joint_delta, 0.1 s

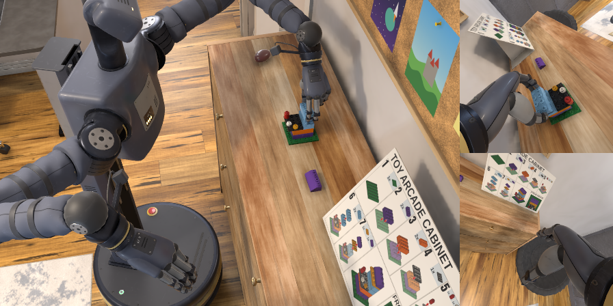R joints 60 119 -33 109 114 -75 2, 337 -509 277, 0 0 -100, 100 0 0, 96, tips 15 -12 123, 21 106 124, 4 106 125, -13 107 122, -28 104 102. L joints 106 50 -106 95 119 -53 -32, 555 164 100, 0 0 -100, -37 93 0, 58, tips 16 -9 124, 24 -82 125, 7 -83 125, -10 -42 56, -22 -42 51. Torso joints 706. Base. Camera 606 -930 1187, -17 62 -77, 97 22 -4

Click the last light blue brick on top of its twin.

L497500499498501502504485t503458490i499521497m499520495r500500500l501501500 B500500500
